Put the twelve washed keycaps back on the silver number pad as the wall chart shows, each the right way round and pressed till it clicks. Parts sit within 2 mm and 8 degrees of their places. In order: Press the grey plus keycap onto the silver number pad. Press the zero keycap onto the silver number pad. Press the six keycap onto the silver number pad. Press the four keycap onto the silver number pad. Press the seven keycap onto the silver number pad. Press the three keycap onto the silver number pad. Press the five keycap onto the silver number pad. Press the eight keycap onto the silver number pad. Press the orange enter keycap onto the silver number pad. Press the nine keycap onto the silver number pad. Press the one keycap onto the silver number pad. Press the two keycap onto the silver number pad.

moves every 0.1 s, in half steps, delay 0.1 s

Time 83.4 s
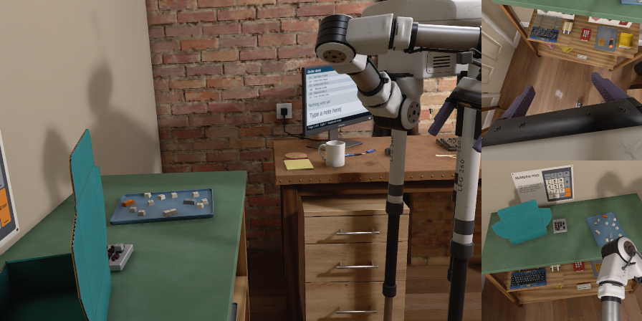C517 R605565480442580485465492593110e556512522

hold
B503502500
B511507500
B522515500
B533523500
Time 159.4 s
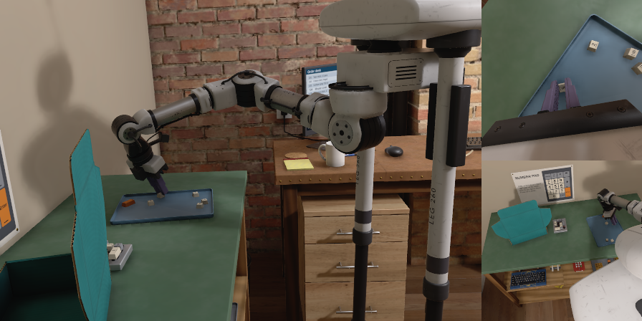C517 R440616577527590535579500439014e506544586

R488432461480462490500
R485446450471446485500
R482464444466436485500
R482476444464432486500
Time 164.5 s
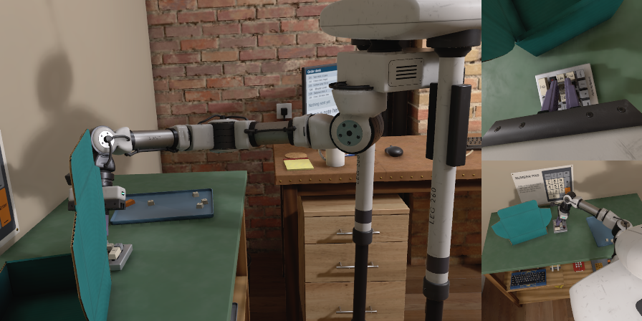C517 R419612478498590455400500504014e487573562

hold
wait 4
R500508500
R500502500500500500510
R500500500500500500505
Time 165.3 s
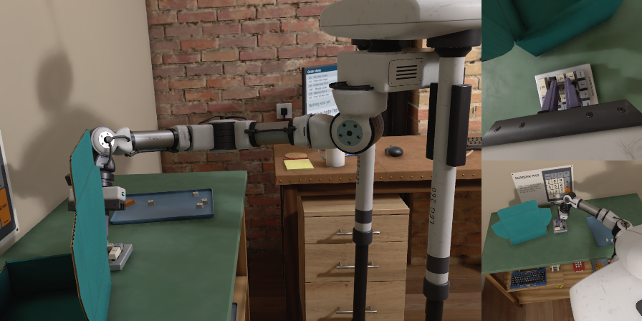C517 R419612478498589455400500504014e487573562

hold
hold
hold
hold
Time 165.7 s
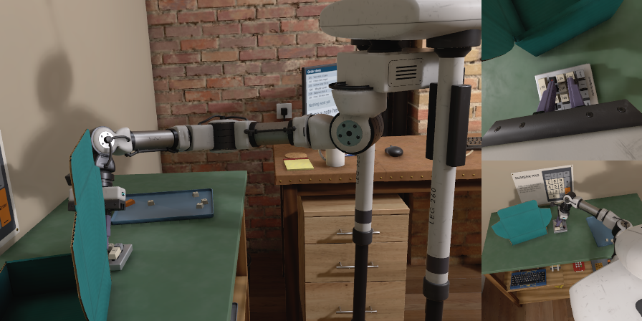C517 R419612478498589455400500504019e487573562

R500498500
R501488502
R500474504
R503454521500504500500
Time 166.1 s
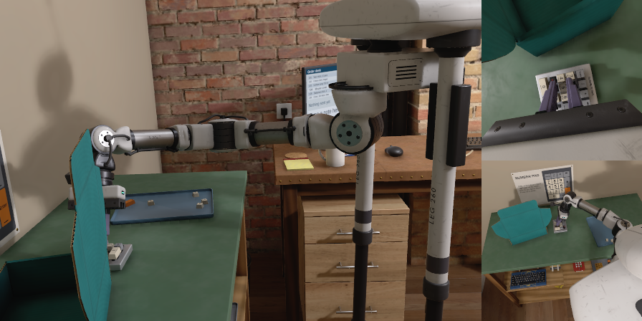C517 R419611478498589455400500504019e487573562

R505442544502510499500
R510442582504526503500
R513454611504540505500e556484589
R516472632503552505500
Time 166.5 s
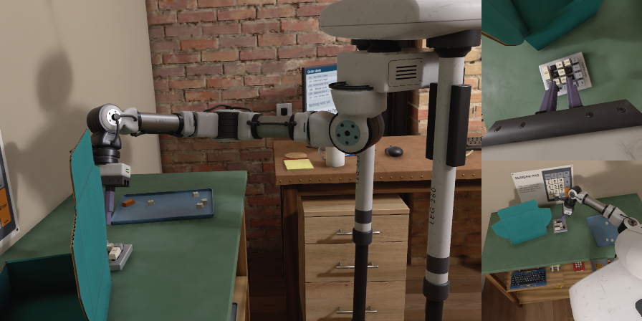C517 R420601489491590458401498516019e490568569

R518486635500554504503
R517496638498554505500
R517498638495554507500
R518500640493554508500
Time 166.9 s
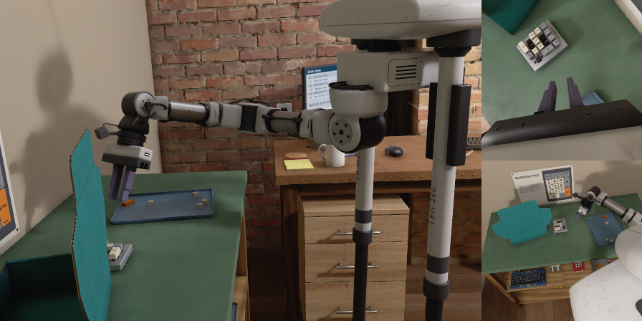C517 R424598517473589464414495551022e506567589

R520502639489554510500
R520508639487552511500
R520518635485550511500
R518534622486544509500
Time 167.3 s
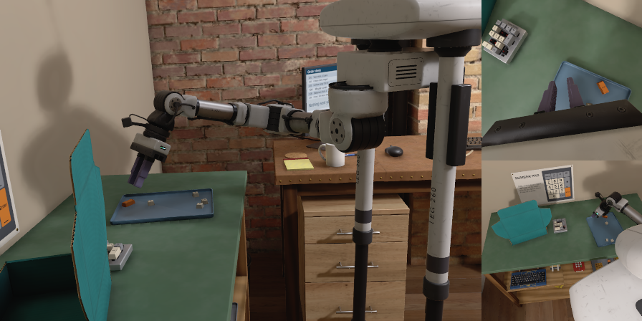C517 R428598544454584470439495579022e528572603

R515548601486538509500
R510558566490526507500
R506560535495514504500
R502548513e513538494
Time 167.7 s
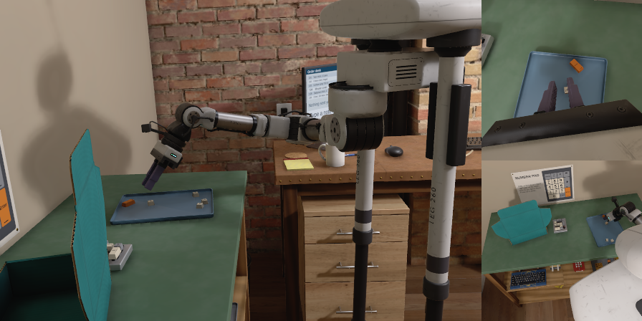C517 R431608562443578475459500591022e545582608

R502532504e505524496
R500514500
R500504500
hold
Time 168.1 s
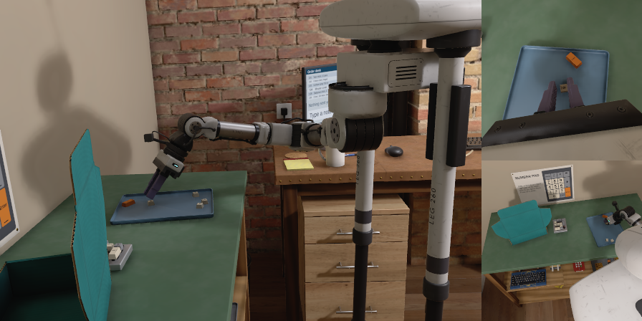C517 R431614563443578475460500592022e547587608

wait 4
R497506499500502500500
R497510499
R497514499
R500512500
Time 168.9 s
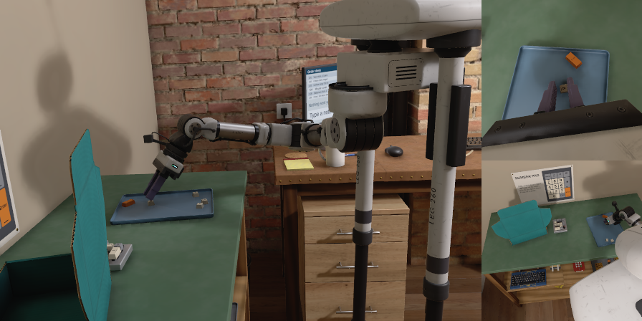C517 R431615563443578476461500592022e547587607

R500510500
R500506500
R500504500
hold
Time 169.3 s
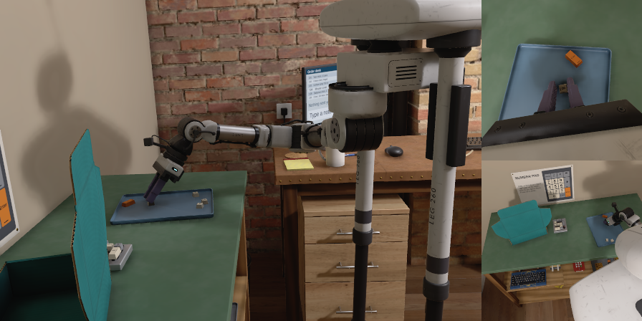C517 R431616563442578476461500592022e547588607

R501500502499500498479
hold
R500500500
hold
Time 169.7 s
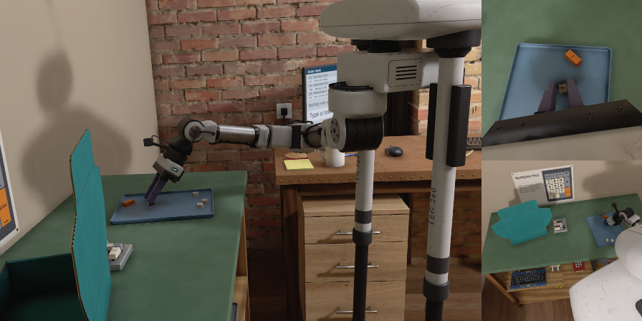C517 R431617563443579476461500592022e547588607

hold
hold
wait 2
R500488500
R499474498
